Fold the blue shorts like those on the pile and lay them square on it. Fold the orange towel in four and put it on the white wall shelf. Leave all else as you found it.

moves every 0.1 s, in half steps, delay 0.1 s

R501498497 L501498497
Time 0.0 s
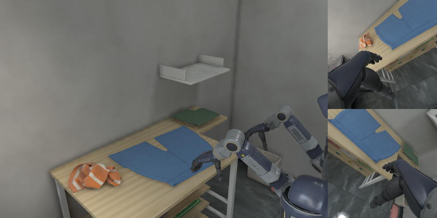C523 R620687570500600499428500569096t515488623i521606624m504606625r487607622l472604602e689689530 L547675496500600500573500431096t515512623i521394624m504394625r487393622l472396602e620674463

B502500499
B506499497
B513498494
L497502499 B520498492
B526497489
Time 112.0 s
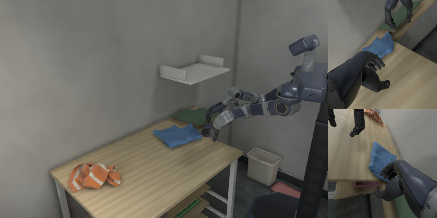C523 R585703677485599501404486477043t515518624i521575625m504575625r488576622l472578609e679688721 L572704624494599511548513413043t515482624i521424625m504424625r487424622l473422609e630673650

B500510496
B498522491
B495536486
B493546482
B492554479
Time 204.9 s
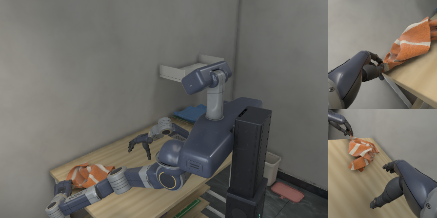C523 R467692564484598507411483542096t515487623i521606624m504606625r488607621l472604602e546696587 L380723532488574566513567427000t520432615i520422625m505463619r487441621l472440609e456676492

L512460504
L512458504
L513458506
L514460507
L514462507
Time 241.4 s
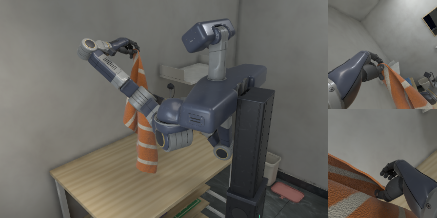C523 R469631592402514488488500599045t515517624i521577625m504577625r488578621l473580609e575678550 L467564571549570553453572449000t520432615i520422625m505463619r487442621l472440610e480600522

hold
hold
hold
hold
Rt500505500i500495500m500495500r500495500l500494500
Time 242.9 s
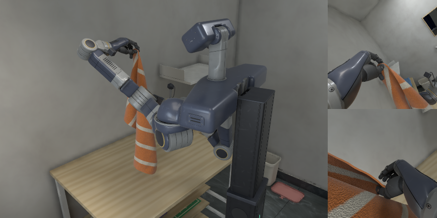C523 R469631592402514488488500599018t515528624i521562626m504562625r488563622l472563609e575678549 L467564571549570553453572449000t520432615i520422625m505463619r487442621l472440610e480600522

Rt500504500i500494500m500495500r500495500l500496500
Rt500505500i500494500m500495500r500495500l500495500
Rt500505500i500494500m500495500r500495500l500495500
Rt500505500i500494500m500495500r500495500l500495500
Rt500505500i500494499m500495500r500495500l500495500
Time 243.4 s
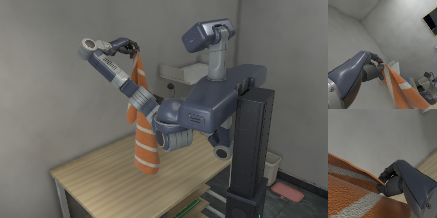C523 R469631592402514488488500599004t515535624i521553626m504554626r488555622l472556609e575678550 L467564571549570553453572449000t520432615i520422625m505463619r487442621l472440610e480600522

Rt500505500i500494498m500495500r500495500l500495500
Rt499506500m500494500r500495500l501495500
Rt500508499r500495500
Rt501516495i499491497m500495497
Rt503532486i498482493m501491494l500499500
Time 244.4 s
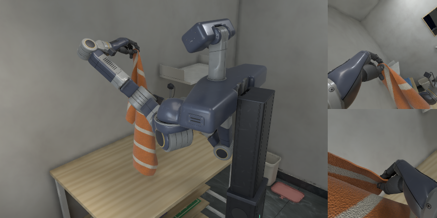C523 R469631592402514488488500599000t516538625i521551626m506550626r488547622l472549609e575678549 L467564571549570553453572449000t520432615i520422625m505463619r487442621l472440610e480600522

hold
hold
hold
hold
hold
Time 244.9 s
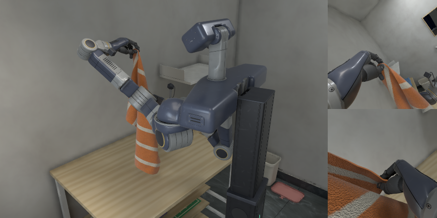C523 R469631592402514488488500599000t516538625i521551626m506550626r488547622l472549609e575678549 L467564571549570553453572449000t520432615i520422625m505463619r487442621l472440610e480600522

hold
hold
hold
hold
hold
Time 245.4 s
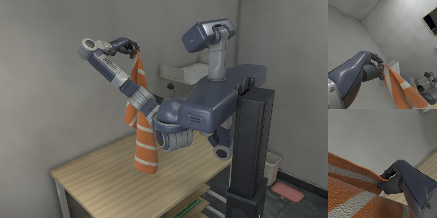C523 R469631592402514488488500599000t516538625i521551626m506550626r488547622l472549609e575678550 L467564571549570553453572449000t520432615i520422625m505463619r487442621l472440610e480600522

hold
hold
hold
hold
hold
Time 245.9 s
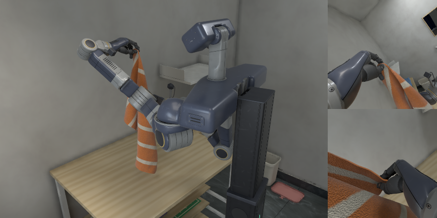C523 R469631592402514488488500599000t516538625i521551626m506550626r488547622l472549609e575678549 L467564571549570553453572449000t520432615i520422625m505463619r487442621l472440610e480600522

hold
hold
hold
hold
hold
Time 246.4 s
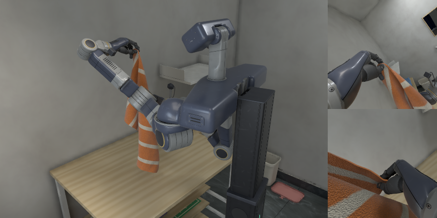C523 R469631592402514488488500599000t516538625i521551626m506550626r488547622l472549609e575678549 L467564571549570553453572449000t520432615i520422625m505463619r487442621l472440610e480600522

hold
hold
hold
hold
hold
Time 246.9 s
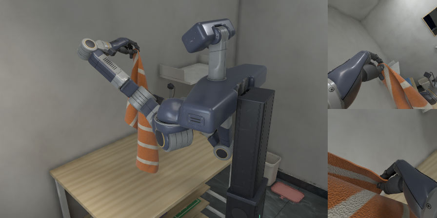C523 R469631592402514488488500599000t516538625i521551626m506550626r488547622l472549609e575678549 L467564571549570553453572449000t520432615i520422625m505463619r487442621l472440609e480600522

hold
hold
hold
hold
hold
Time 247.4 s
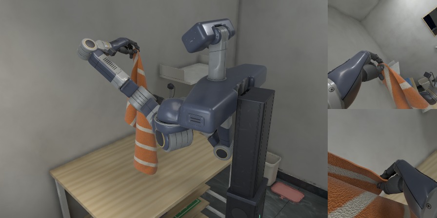C523 R469631592402514488488500599000t516538625i521551626m506550626r488547622l472549609e575678549 L467564571549570553453572449000t520432615i520422625m505463619r487442621l472440610e480600522

hold
hold
hold
hold
hold
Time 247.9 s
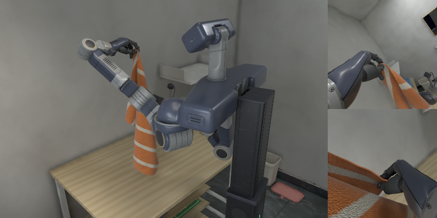C523 R469631592402514488488500599000t516538625i521551626m506550626r488547622l472549609e575678549 L467564571549570553453572449000t520432615i520422625m505463619r487442621l472440610e480600522

hold
hold
hold
hold
hold
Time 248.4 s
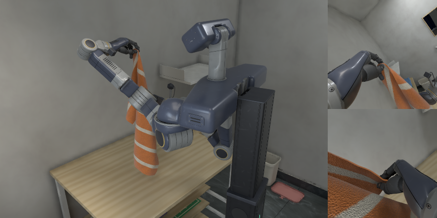C523 R469631592402514488488500599000t516538625i521551626m506550626r488547622l472549609e575678549 L467564571549570553453572449000t520432615i520422625m505463619r487442621l472440610e480600522

hold
hold
hold
hold
hold
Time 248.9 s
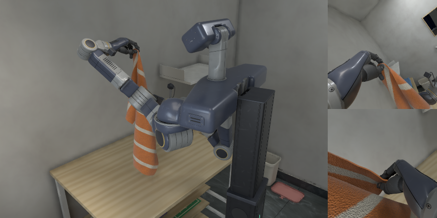C523 R469631592402514488488500599000t516538625i521551626m506550626r488547622l472549609e575678549 L467564571549570553453572449000t520432615i520422625m505463619r487442621l472440610e480600522

hold
hold
hold
hold
hold
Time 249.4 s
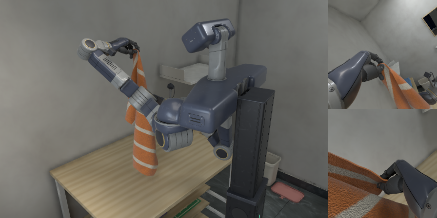C523 R469631592402514488488500599000t516538625i521551626m506550626r488547622l472549609e575678549 L467564571549570553453572449000t520432615i520422625m505463619r487442621l472440610e480600522

hold
hold
hold
hold
hold
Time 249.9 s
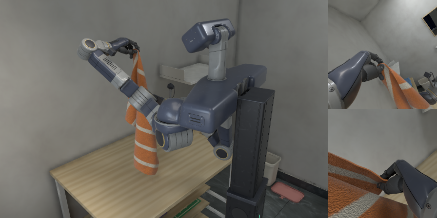C523 R469631592402514488488500599000t516538625i521551626m506550626r488547622l472549609e575678549 L467564571549570553453572449000t520432615i520422625m505463619r487442621l472440610e480600522

hold
R502498496e492502491
Re488502482
Re489502483
R501498497e490502488
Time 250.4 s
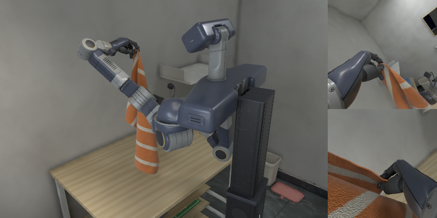C523 R469631591402514488488500599000t516538625i521551626m506550626r488547622l472549609e573679546 L467564571549570553453572449000t520432615i520422625m505463619r487442621l472440610e480600522

Re491500489
hold
Re493500493
hold
hold
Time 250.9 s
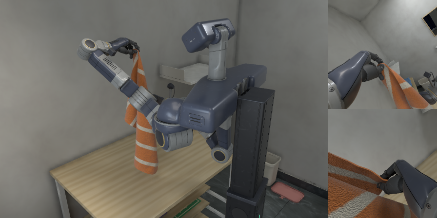C523 R469631591402514487487500599000t516538625i521551626m506550626r488547622l472549609e571679543 L467564571549570553453572449000t520432615i520422625m505463619r487442621l472440610e480600522

Re494500494
hold
hold
R504494509506498498500e488500503 L504498495501500502500
R507488517511492495500 L508496495501500504500
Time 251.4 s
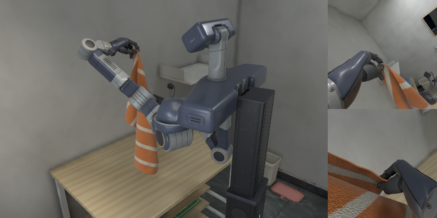C523 R469630593402515487487499599000t516538625i521551626m506550626r488547622l472549609e570679542 L467564571549570553452572449000t520432615i520422625m505463619r487442621l472440610e480600522

R508486519514490493500 L510496493499500506500e496502498
R509484525514490493500 L510496493499500506500e492508496
R509482525516488492500 L510496493501500504500e493506497
R510482527518488491500 L510496493502500506500e496506498
R510482527518488491500 L512496492500498507500e496506498
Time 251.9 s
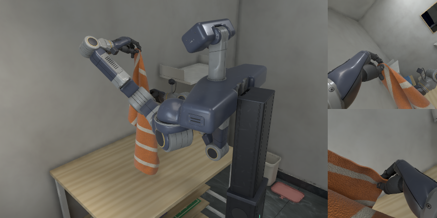C523 R471627599405524479476486596000t516538625i521551626m506550626r488547622l472549609e565679550 L470563570544572553448569449000t520432615i520422625m505463619r487442621l472440610e479601521

R511478528518486491500 L512496492500498507500e496506498
R511476528519486490500 L514496493500500507500e493504497
R511476528522484490500 L514498493500500507500e493506497
R514476529521484488500 L513498491500498507500e494502499
R517472530523484487500 L513496491499498510500e496502498
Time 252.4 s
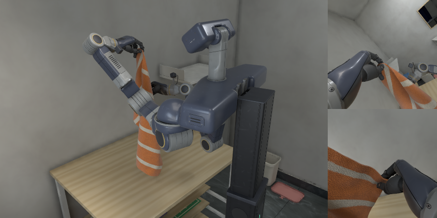C523 R474622607412538472460472588000t516538625i521551626m506550626r488547622l472549609e560675566 L473563569538576553445565448000t520432615i520422625m505463619r487442621l472440610e478603521

R517468530524482489500 L515498490499500510500e493502497
R517468530524482489500 L515498490501500509500e493504497
R516468528525482486500 L515498490501498509500e493504497
R515468526525482486500 L515498490499498510500e492502496
R515466526526482488500e505452569 L515498490499500510500e492504496
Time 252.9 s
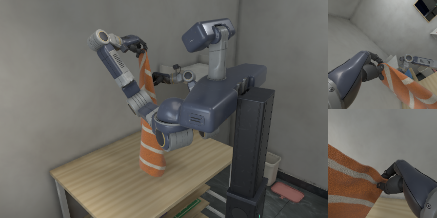C523 R479614616423555468442460571000t516538625i521550626m506550626r488547622l472549609e559665584 L476563568530579554439559447000t520432615i520422625m505463619r487442621l472440610e477604521

R515466526527482487500 L515498490499500510500e493504497
R514466525526480485500 L516502492499498510500e493504497
R511464524525480486500 L518502491501498509500e493506497
R510464522527482487500 L515502490501498509500e496508498
R506464520527482487500 L515504490499498510500e496506498
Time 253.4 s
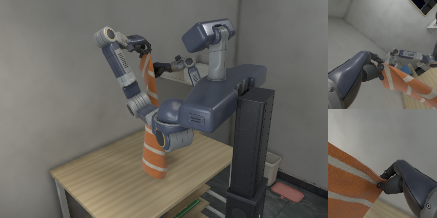C523 R482606624436572471426453548000t516538625i521550626m506550626r488547622l472549609e560650600 L480564567522581554435553446000t520432615i520422625m505463619r487442621l472440610e476605520

R503464515527480487500 L517504489499500510500e492506496
R500464514527480487500 L517504489499500510500e492506496
R499466513527480487500 L515506490499498510500e492508496
R496466512526480485500 L515508490499498510500e492508496
R493466512525482486500 L516508492499498510500e496506498
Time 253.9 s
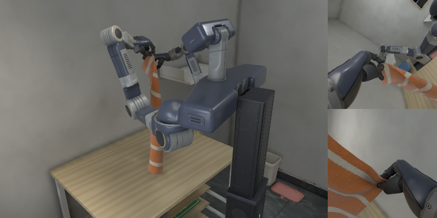C523 R483597629452585480413455521000t516538625i521551626m506550626r488547622l472549609e558632610 L484566565513584554431546444000t520432615i520422625m505463619r487442621l472440610e474607519

R491466508526482488500 L518508491501500509500e495512496
R489468505526482488500 L518510491501500509500e492508496
R485468503526482488500 L515508490499498510500e495510496
R483470499526482488500t505543475 L515510490499498510500e495510496
R482470498525482486500 L515510490499498510500e495510496
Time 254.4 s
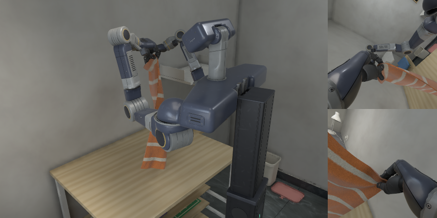C523 R480589632465593494407464495000t516538625i521550626m506550626r488547622l472549609e554615614 L488569564504584554428539443000t520432615i520422625m505463619r487442621l472440610e473609518

R481472496523484487500 L515512490500500507500e495512496
R481472493524484489500 L513510491500500507500e495510496
R483472492524484489500 L513510491501498509500e491508494
R482474490521484488500 L513510491501498509500e487506492
R482476488519486490500 L513510491498498508500e487508492
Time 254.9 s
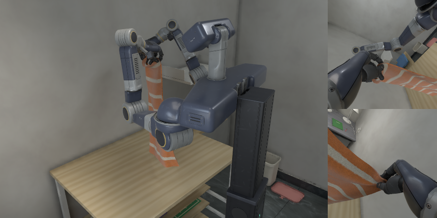C523 R475582632475596510406479474000t517538625i521550626m506550626r488547622l472549609e548600613 L491572563496584554425534442000t520432615i520422625m505463619r487442621l472440610e471611517

R484476487521486491500m499487493 L513510491500500507500e491504494
R483476485521486491500 L512508492500500507500e491506494
R483478485518488491500 L512508492499500506500e487502492
R483480482516488492500 L512508492499498506500e486504490
R483482482514490493500e473472484 L510508493502498506500e486504490
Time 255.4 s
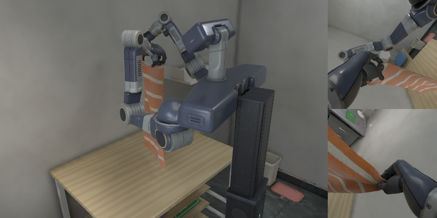C523 R470577630482595523409492459000t517538625i521550626m505549626r488547622l472549609e543589610 L494575562490584553424528441000t520432615i520422625m505463619r487442621l472440610e468612515

R485482484514490493500e469476482 L510508493502500506500e486504493
R487486484513490494500e472480483 L507508493e486502490
R493490490 L506502494499500503500
L502500496
R502498496 L502498496500500500500
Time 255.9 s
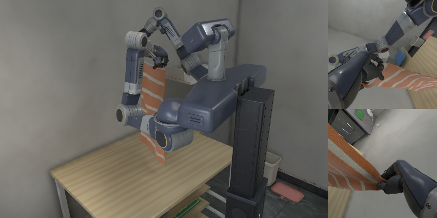C523 R467574628484594530411500453000t517538625i521550626m505548626r488547622l472549609e538585607 L495577561487584553423525441000t520432615i520422625m505463619r487442621l472440610e466612513

hold
hold
L499498496
R498498494
R498498494
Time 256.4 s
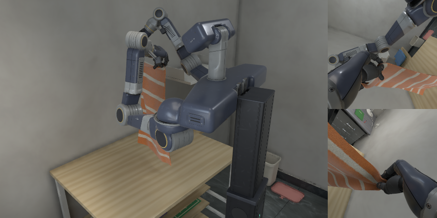C523 R467574628484594530411499454000t517538625i521550626m505548626r488547622l472549609e538585607 L495576561487584553423526441000t520432615i520422625m505463619r487442621l472440610e466612513

hold
R501498494
hold
hold
hold
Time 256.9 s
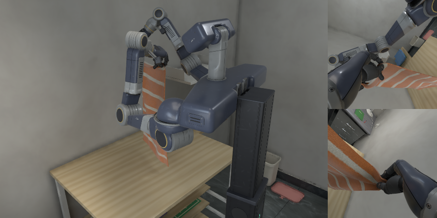C523 R467574627484594530411499454000t517538625i521550626m505548626r488547622l472549609e538585606 L495576561487584553423526441000t520432615i520422625m505463619r487442621l472440610e466612513

hold
hold
hold
hold
hold
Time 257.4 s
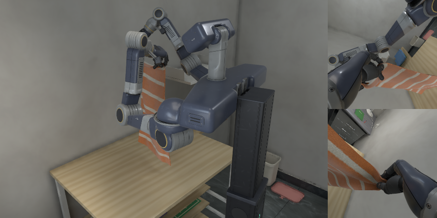C523 R467574627484594530411499454000t517538625i521550626m505548626r488547622l472549609e538585607 L495576561487584553423526441000t520432615i520422625m505463619r487442621l472440610e466612513

hold
hold
hold
hold
hold
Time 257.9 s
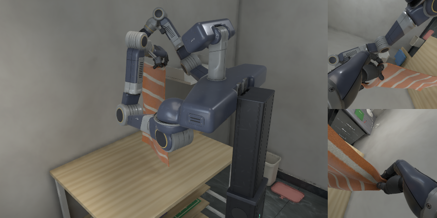C523 R467574627484594530411499454000t517538625i521550626m505548626r488547622l472549609e538585607 L495576561487584553423526441000t520432615i520422625m505463619r487442621l472440610e466612513

hold
hold
hold
hold
hold
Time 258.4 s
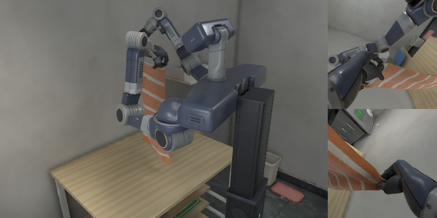C523 R467574627484594530411499454000t517538625i521550626m505548626r488547622l472549609e538585607 L495576561487584553423526441000t520432615i520422625m505463619r487442621l472440610e466612513

hold
hold
hold
hold
hold
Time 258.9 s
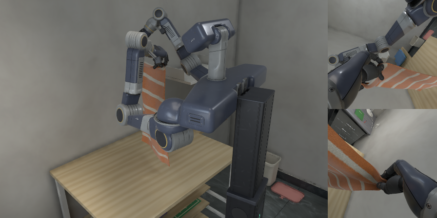C523 R467574627484594530411499454000t517538625i521550626m505548626r488547622l472549609e538585607 L495576561487584553423526441000t520432615i520422625m505463619r487442621l472440610e466612513

hold
Re488500496
Re475508490
Re467514486
R501498494502500499500e462510482
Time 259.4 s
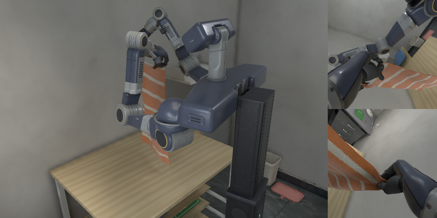C523 R467574628483594530411499454000t517538625i521550626m505548626r488547622l472549609e534587605 L495576561487584553423526441000t520432615i520422625m505463619r487442621l472440610e466612513

Re462508479
Re465506480
Re464502478
Re470502479
hold
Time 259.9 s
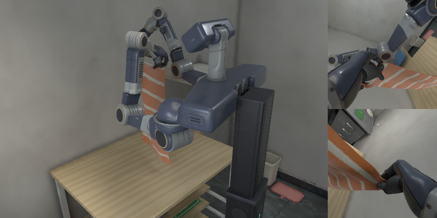C523 R467574627484594530411500453000t517538625i521550626m505548626r488547622l472549609e524589600 L495576561487584553423526441000t520432615i520422625m505463619r487442621l472440610e466612513

hold
hold
B498498501
B493494504
B486488508
